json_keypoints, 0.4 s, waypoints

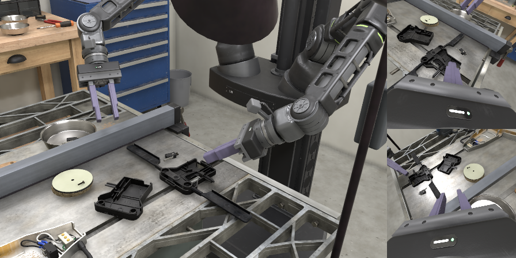R 702 -69 107, 29 64 -72, 91 -41 0, 34. L 587 196 50, 37 -73 -57, -89 -46 0, 0. Camera 1211 740 567, -63 -61 -47, -70 71 2
{"right": {"points": [667.4, -145.2, 192.7, 677.3, -57.9, 106.6, 726.2, -79.8, 106.7]}, "left": {"points": [542.2, 283.6, 119.1, 578.3, 191.5, 50.4, 596.1, 200.6, 50.5]}}

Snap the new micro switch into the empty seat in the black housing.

{"right": {"points": [584.3, -15.2, 184.6, 584.3, 73.1, 99.0, 635.4, 57.0, 99.1]}, "left": {"points": [542.2, 283.7, 119.3, 578.3, 191.7, 50.5, 596.1, 200.8, 50.6]}}
